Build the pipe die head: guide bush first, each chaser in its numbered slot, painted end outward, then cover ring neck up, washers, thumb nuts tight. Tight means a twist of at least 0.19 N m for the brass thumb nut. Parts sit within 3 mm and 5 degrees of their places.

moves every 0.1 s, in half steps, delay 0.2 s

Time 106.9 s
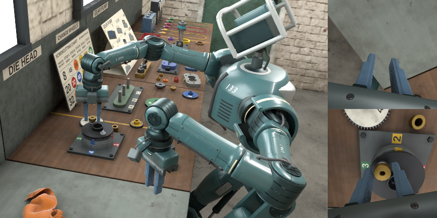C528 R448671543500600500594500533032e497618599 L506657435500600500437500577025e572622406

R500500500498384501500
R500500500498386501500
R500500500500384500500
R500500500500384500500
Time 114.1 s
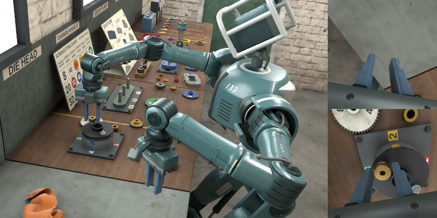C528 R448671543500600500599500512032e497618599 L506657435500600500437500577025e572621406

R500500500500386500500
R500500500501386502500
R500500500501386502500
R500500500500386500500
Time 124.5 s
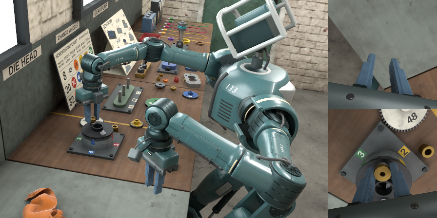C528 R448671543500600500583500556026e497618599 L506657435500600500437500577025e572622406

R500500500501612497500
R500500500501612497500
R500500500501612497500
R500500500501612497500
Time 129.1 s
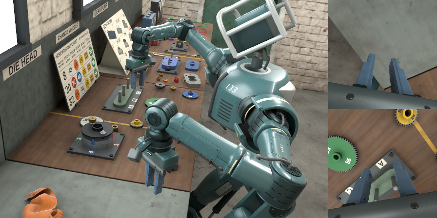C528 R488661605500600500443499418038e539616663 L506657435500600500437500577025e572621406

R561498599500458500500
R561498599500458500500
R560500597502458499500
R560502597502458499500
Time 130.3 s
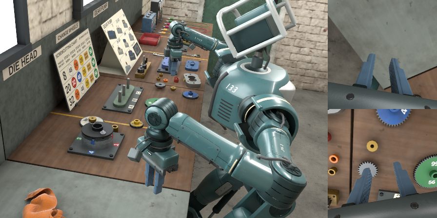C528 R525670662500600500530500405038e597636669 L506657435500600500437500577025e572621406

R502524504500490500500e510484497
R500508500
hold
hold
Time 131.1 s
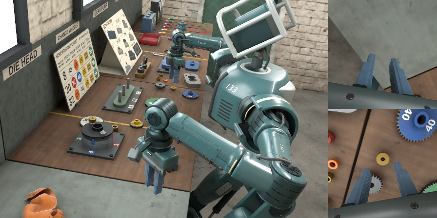C528 R527680665500600500548500412043e602632668 L506657435500600500437500577025e572621406

R500536500500480500500
R500526500e502508499
R500512500e500506500
R500504500
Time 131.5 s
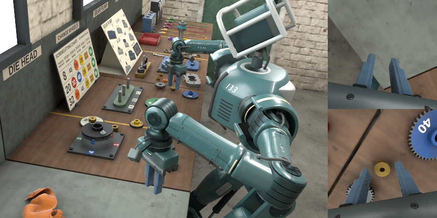C528 R527689666501600500565500424043e602632668 L506657435500600500437500577025e572621406

hold
hold
R500500500500500500460
R500500500500500500460
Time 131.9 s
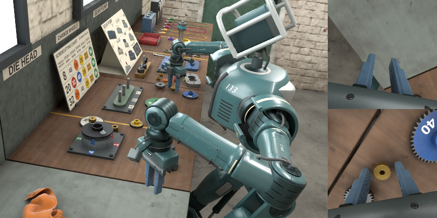C528 R527690665500600500564500424043e602632668 L506657435500600500437500577025e572622406

R500500500500500500460
R500500500500500500467
hold
hold
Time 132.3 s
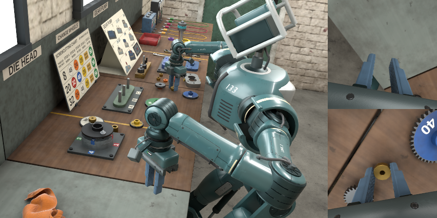C528 R527690665500600500564500424026e602632668 L506657435500600500437500577025e572622406

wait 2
R500476500500496500500
R499450498500488500500
R494422485500470500500e487500505
R486408469500452500500
R475414448500444500500e458482515 Le500500500
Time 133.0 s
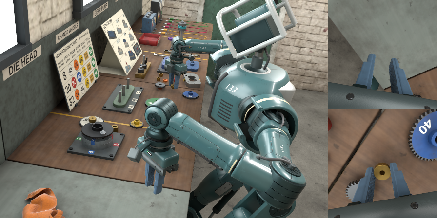C528 R527683665500600500569500428026e601632668 L506657435500600500437500577025e572622406

R466430430500442500500e443466516 Le502500499
R459452413499442498500e426476518
R454468404499442498500
R453482401500442500500
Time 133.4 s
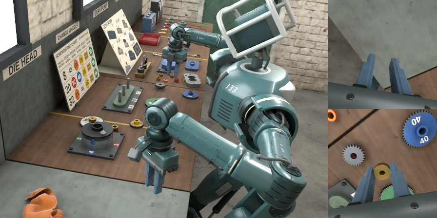C528 R521666653500600501592500460026e590628671 L506657435500600500437500577025e572622406

R452490399498442501500
R453498396498442501500
R451500397498442501500
R452500399500442500500
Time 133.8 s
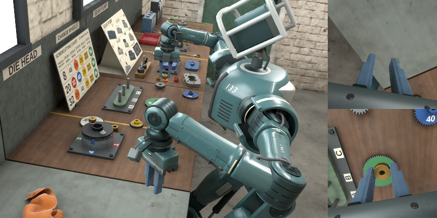C528 R511662632500600500600500501026e568628673 L506657435500600500437500577025e572622406

R453500401500444500500e380504465
R452500399500442500500e383498457 Le502498499
R452500399498442501500
R452500399498444501500
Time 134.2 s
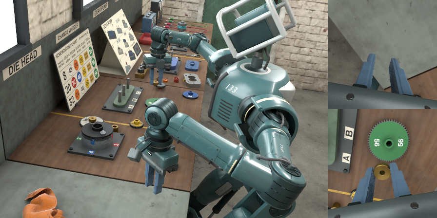C528 R502663614500600501593499537026e548630669 L506657435500600500437500577025e572621406

R452500399498442501500
R452500399500442500500e409490426 Le500502500
R451500397500442500500e418478421
R452498399498444501500e430480422
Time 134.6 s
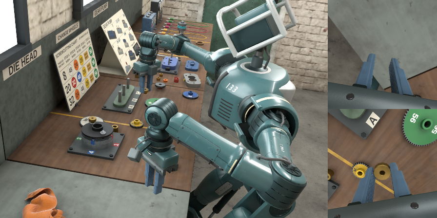C528 R491663590500600500565500576026e520629652 L506657435500600500437500577025e572621406

R453498401498444501500e438480415
R452500399498442501500
R452500399499442503500
R450498400499442503500
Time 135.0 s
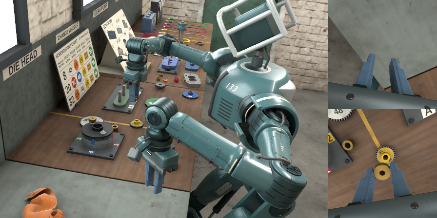C528 R482663571501600500534500594026e509626638 L506657435500600500437500577025e572621406

R450500400498442501500
R450504400498444501500
R453506401498444501500
R455510406499446503500
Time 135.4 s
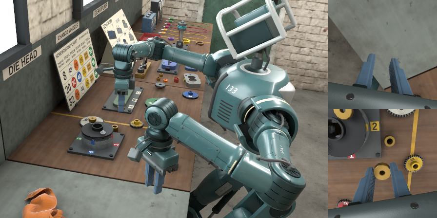C528 R472663550501600500492500600026e499625617 L506657435500600500437500577025e572622406

R460514419499452503500
R470518443498464501500
R481520467498476501500
R489514488
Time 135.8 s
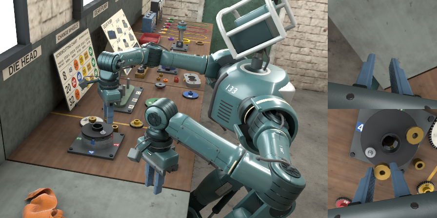C528 R462665531500600500455500589026e496624596 L506657435500600500437500577025e572622406

hold
R500500500500500500500
hold
hold
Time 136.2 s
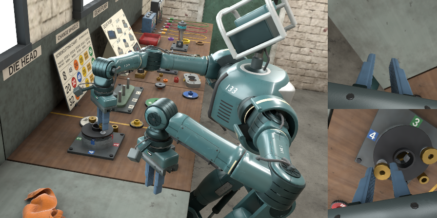C528 R460668526500600500445500584026e496625591 L506657435500600500437500577025e572622406

R500502500
R500504500
R500506500
R502506499
R500508500
R500508500
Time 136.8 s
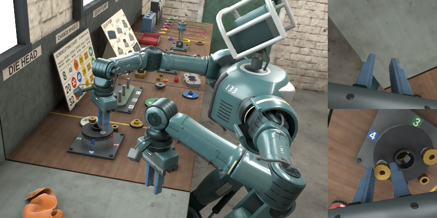C528 R460668526500600500445500584026e496626591 L506657435500600500437500577025e572622406

R500508500
R500506500
hold
hold
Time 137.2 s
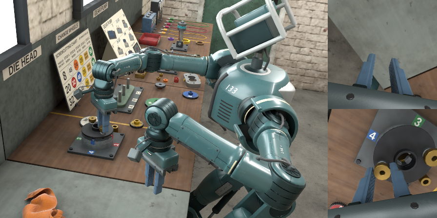C528 R460670526500600500445500584026e496627591 L506657435500600500437500577025e572622406

hold
R498500501500544500500
R498500501500588500500
R500500500500608500500
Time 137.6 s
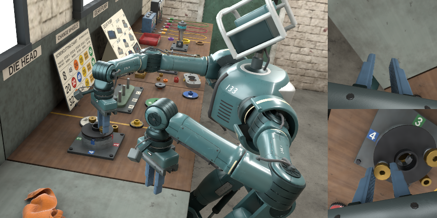C528 R460670526500600500455500589026e496627591 L506657435500600500437500577025e572622406

R500500500500610500500
R501500502500610500500
R501500502501608497500
R500500500501610497500
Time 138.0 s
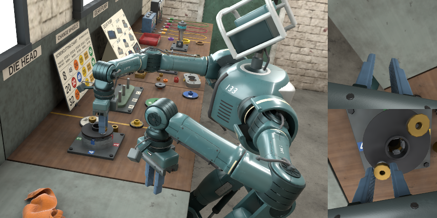C528 R460670526499600500531500595026e496627591 L506657435500600500437500577025e572622406

R500500500499610498500
R500500500499610498500
R500500500501610497500
R500500500501610497500
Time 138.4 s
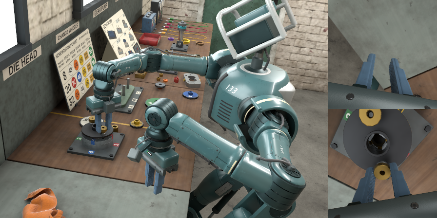C528 R460670526500600500589500546026e496627591 L506657435500600500437500577025e572622406

R502500499501610497500
R502500499501612497500
R500500500501610497500
R500500500500608496500
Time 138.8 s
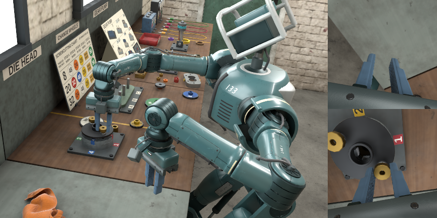C528 R460670526499600500598501478026e496626591 L506657435500600500437500577025e572622406

R500500500500610496500
R499500498498610496500
R499500498499610498500
R499500498499610498500
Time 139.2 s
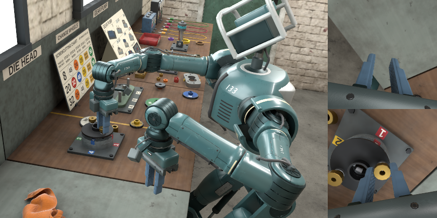C528 R460671526500600501545501411026e496626590 L506657435500600500437500577025e572622406

R499500498499610498500
R499500498499610498500
R499500498499610498500
R499500498499610498500
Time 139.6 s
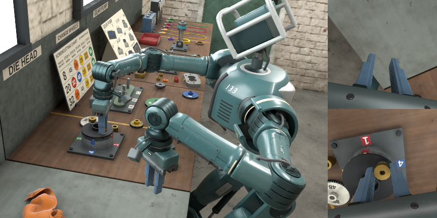C528 R460671526500600501469501405026e496626590 L506657435500600500437500577025e572622406

R497500499499612498500
R497500499499610498500
R498500501501610497500
R498500501501610497500e500508500
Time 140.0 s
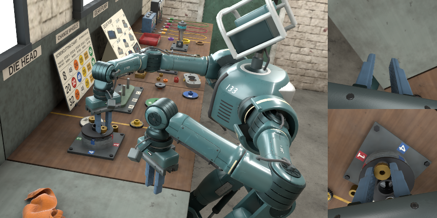C528 R460671526500600500410500455026e496626591 L507657435500600500437500577025e572622406

R498500501501602497500
R498500501501566497500
R498500501501526497500
hold
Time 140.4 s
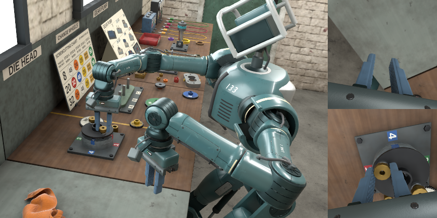C528 R460671526500600500402500520026e496627591 L506657435500600500437500577025e572622406

hold
R498500501500500500510
R498500501500500500506
hold
